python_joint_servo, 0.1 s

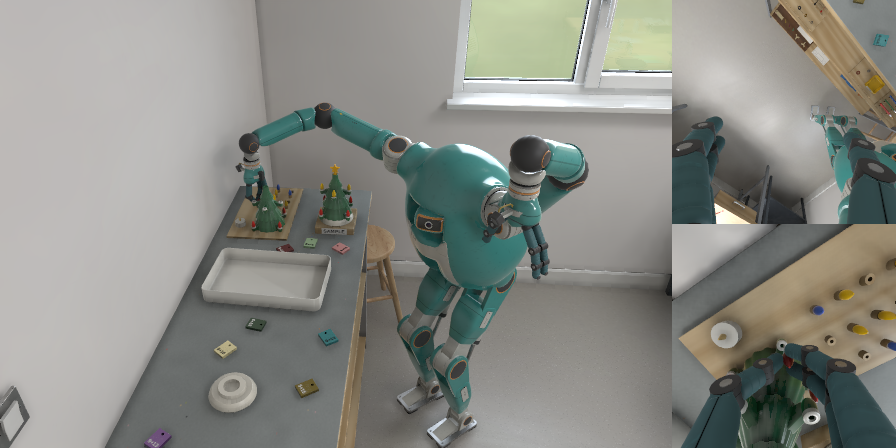R joints 91 99 -79 79 104 -83 158, 461 -563 79, -3 -2 -100, -92 -38 4, 1, tips 0 -9 146, 12 9 147, -12 10 147. L joints 18 143 4 57 -43 115 -103, 358 513 434, 0 0 -100, 0 -100 0, 126, tips 0 75 145, 12 -74 147, -12 -74 147. Torso joints 429. Base. Camera 1214 1164 1180, -45 -71 -55, -84 55 -3
right.servo_j([1.591, 1.728, -1.387, 1.385, 1.821, -1.457, 2.765])
right.gripper.move(0.001)
right.move_thumb(0.000, -0.009, 0.146)
right.move_index(0.012, 0.009, 0.147)
right.move_middle(-0.012, 0.010, 0.147)
left.servo_j([0.317, 2.500, 0.073, 0.995, -0.746, 2.009, -1.798])
left.gripper.move(0.126)
left.move_thumb(0.000, 0.075, 0.145)
left.move_index(0.012, -0.074, 0.147)
left.move_middle(-0.012, -0.074, 0.147)
torso.move(0.429)
base.move(0.000, 0.000, 0.000)

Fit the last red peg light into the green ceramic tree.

right.servo_j([1.583, 1.721, -1.389, 1.382, 1.820, -1.446, 2.765])
right.gripper.move(0.000)
right.move_thumb(0.000, -0.004, 0.144)
right.move_index(0.012, 0.005, 0.146)
right.move_middle(-0.012, 0.006, 0.146)
